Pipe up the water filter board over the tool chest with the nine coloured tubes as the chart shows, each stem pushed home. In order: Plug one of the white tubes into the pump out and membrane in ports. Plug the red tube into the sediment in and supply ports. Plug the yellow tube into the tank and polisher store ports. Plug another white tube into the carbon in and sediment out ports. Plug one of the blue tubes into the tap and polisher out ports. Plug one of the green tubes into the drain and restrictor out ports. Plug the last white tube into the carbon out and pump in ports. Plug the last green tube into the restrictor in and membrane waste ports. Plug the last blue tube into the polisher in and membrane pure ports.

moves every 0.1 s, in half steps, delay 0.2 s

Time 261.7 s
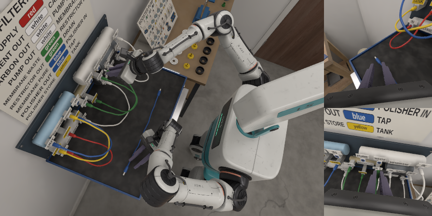C566 R466701376434571525536500593012e571648402 L494745285443570458440500580028e515649258

R521500491
R538500486
R528498490
hold
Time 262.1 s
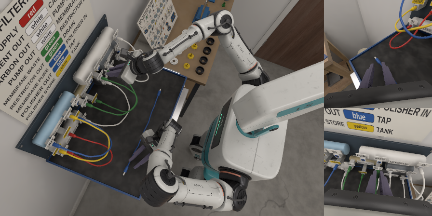C566 R467702375434571525536500593012e572647402 L494745285443570458440500580028e515649258

R500502500
hold
hold
hold
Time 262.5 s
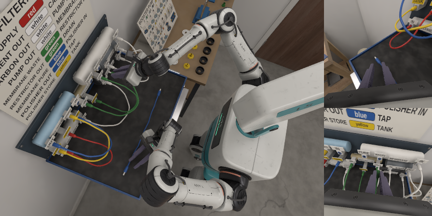C566 R471702374434571525536500593012e574646403 L494745285443570458440500580028e515649258

hold
R510500496
R524500490
R526500489
R524500490
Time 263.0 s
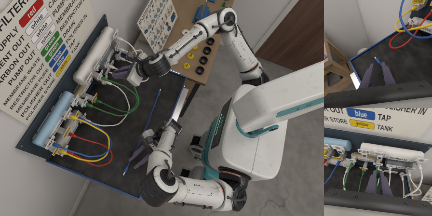C566 R472702373434571525536500593012e574646403 L494745285443570458440500580028e515649258

R515500495e509490499
hold
hold
hold
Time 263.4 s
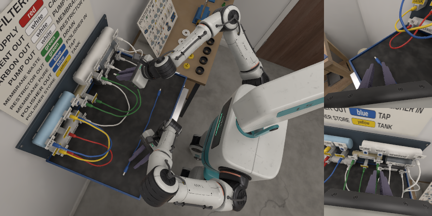C566 R477702372434571525536500593012e577644404 L494745285443570458440500580028e515649258

R500500500
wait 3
R485498505
R470498509
R465498511
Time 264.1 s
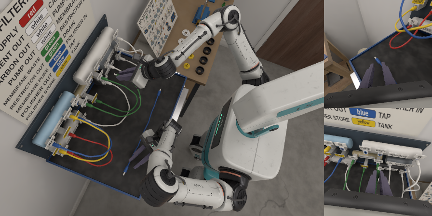C566 R476702372434571525536500593012e577644404 L494745285443570458440500580028e515649258

R467498512
R467498512
R469498511
R482498508501500503500
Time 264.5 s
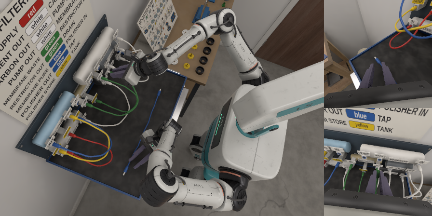C566 R469701374434571525536500593012e573646403 L494745285443570458440500580028e515649258

hold
R500500500
hold
hold
